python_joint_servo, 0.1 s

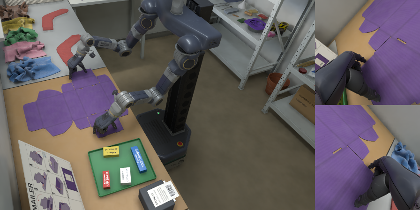R joints 39 35 -42 92 26 -83 -1, 549 -240 16, -6 -1 -100, 98 17 -6, 66, tips 15 -11 123, 15 98 126, 6 43 74, -10 40 66, -21 39 59. L joints -11 31 30 92 1 -89 -28, 547 245 14, -5 1 -100, -98 17 5, 68, tips 15 10 124, 15 -102 125, 6 -43 74, -10 -40 66, -21 -39 60. Torso joints 532. Base. Camera 788 1055 1087, -39 -58 -72, -88 47 10
right.servo_j([0.684, 0.608, -0.728, 1.604, 0.447, -1.451, -0.017])
right.gripper.move(0.066)
right.move_thumb(0.015, -0.011, 0.123)
right.move_index(0.015, 0.098, 0.126)
right.move_middle(0.006, 0.043, 0.074)
right.move_ring(-0.010, 0.040, 0.066)
right.move_little(-0.021, 0.039, 0.059)
left.servo_j([-0.200, 0.540, 0.516, 1.613, 0.011, -1.554, -0.490])
left.gripper.move(0.068)
left.move_thumb(0.015, 0.010, 0.124)
left.move_index(0.015, -0.102, 0.125)
left.move_middle(0.006, -0.043, 0.074)
left.move_ring(-0.010, -0.040, 0.066)
left.move_little(-0.021, -0.039, 0.060)
torso.move(0.532)
base.move(0.000, 0.000, 0.000)

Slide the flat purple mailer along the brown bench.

right.servo_j([0.682, 0.610, -0.731, 1.598, 0.448, -1.464, -0.016])
right.gripper.move(0.062)
right.move_index(0.016, 0.090, 0.127)
left.servo_j([-0.199, 0.542, 0.514, 1.607, 0.004, -1.563, -0.490])
left.gripper.move(0.067)
left.move_index(0.016, -0.099, 0.125)
left.move_ring(-0.010, -0.041, 0.066)
left.move_little(-0.022, -0.039, 0.060)
base.move(-0.007, 0.001, -0.002)
